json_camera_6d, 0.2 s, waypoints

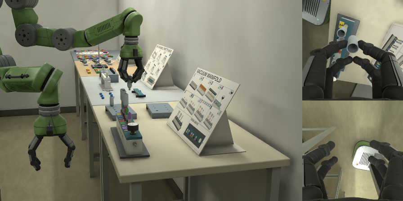R -294 185 1150, -1 97 23, -97 5 -24, 68, tips 18 -42 146, 18 42 146, -18 42 146, -18 -42 147. L -84 -90 1642, -1 97 24, 89 -10 44, 16, tips 18 16 147, 18 -16 147, -18 -6 143, -18 9 144. Base. Camera 1384, 0 -97 -23
{"right": {"position": [-0.294, 0.185, 1.150], "rotation": [0.250, 0.225, -0.942, -0.968, 0.052, -0.245], "gripper": 0.068, "thumb": [0.018, -0.042, 0.146], "index": [0.018, 0.042, 0.146], "middle": [-0.018, 0.042, 0.146], "ring": [-0.018, -0.042, 0.147]}, "left": {"position": [-0.084, -0.090, 1.642], "rotation": [-0.450, -0.216, 0.867, 0.893, -0.097, 0.439], "gripper": 0.016, "thumb": [0.018, 0.016, 0.147], "index": [0.018, -0.016, 0.147], "middle": [-0.018, -0.006, 0.143], "ring": [-0.018, 0.009, 0.144]}, "base": [0.000, 0.000, 0.000]}

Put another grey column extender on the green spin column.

{"right": {"position": [-0.294, 0.185, 1.150], "rotation": [0.250, 0.225, -0.942, -0.968, 0.052, -0.245], "gripper": 0.068, "thumb": [0.018, -0.042, 0.146], "index": [0.018, 0.042, 0.146], "middle": [-0.018, 0.042, 0.146], "ring": [-0.018, -0.042, 0.147]}, "left": {"position": [-0.084, -0.097, 1.589], "rotation": [-0.455, -0.211, 0.865, 0.891, -0.098, 0.444], "gripper": 0.002, "thumb": [0.018, 0.009, 0.144], "index": [0.018, -0.006, 0.143], "middle": [-0.018, -0.006, 0.144], "ring": [-0.018, 0.009, 0.143]}, "base": [0.000, 0.000, 0.000]}
